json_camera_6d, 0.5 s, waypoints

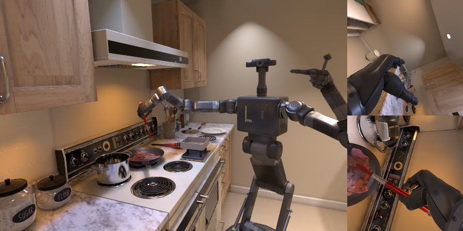R -205 10 1473, -31 61 73, -80 25 -55, 6, tips 16 33 123, 21 55 125, 4 53 123, -13 53 120, -27 51 108. L 528 -177 875, -98 -11 -18, -14 -26 95, 96, tips 15 12 123, 21 -106 124, 4 -106 125, -13 -107 122, -28 -104 102. Base. Camera 567, -4 -99 -16
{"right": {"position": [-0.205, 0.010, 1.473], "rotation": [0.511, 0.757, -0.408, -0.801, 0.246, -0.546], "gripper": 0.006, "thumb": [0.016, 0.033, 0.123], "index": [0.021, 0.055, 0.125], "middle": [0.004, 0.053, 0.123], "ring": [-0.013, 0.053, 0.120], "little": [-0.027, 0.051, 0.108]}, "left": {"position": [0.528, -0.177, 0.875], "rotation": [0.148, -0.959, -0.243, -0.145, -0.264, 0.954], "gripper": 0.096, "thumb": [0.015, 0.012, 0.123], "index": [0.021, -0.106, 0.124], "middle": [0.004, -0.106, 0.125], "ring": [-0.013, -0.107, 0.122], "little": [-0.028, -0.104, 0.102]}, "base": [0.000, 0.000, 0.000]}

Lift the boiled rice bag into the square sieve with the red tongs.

{"right": {"position": [-0.205, 0.010, 1.472], "rotation": [0.511, 0.757, -0.407, -0.801, 0.247, -0.546], "gripper": 0.000, "thumb": [0.016, 0.075, 0.100], "index": [0.019, 0.029, 0.111], "middle": [0.005, 0.036, 0.112], "ring": [-0.012, 0.051, 0.119], "little": [-0.026, 0.050, 0.108]}, "left": {"position": [0.528, -0.177, 0.875], "rotation": [0.148, -0.960, -0.240, -0.146, -0.261, 0.954], "gripper": 0.096, "thumb": [0.015, 0.012, 0.123], "index": [0.021, -0.106, 0.124], "middle": [0.004, -0.106, 0.125], "ring": [-0.013, -0.107, 0.122], "little": [-0.028, -0.104, 0.102]}, "base": [0.044, 0.036, -0.038]}
